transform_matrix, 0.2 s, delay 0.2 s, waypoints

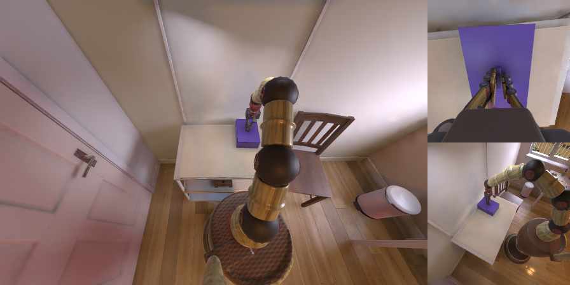R 593 -355 115, 0 0 -100, -42 -91 0, 12. Base. Camera 45 159 951, 52 -22 -83, -38 -92 0
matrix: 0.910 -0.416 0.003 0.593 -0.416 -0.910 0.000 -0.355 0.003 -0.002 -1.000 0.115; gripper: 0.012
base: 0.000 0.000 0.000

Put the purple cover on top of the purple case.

matrix: 0.912 -0.410 0.006 0.595 -0.410 -0.912 0.000 -0.354 0.005 -0.002 -1.000 0.108; gripper: 0.000
